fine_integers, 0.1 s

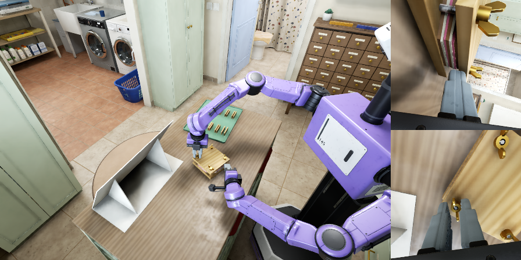R 627 -230 77, 0 0 -100, -95 31 0, 16. L 497 -152 43, -17 -94 -29, -5 -29 96, 0. Base. Camera 771 449 868, -14 -73 -67, -98 20 -1
62701,-22959,7669,-18380,25447,1,1645,49656,-15171,4316,18606,-1631,-1223,0,0,0,0

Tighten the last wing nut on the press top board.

62718,-22971,7625,-18374,25443,-7,1645,49673,-15228,4295,18612,-1625,-1223,1,1,2,3
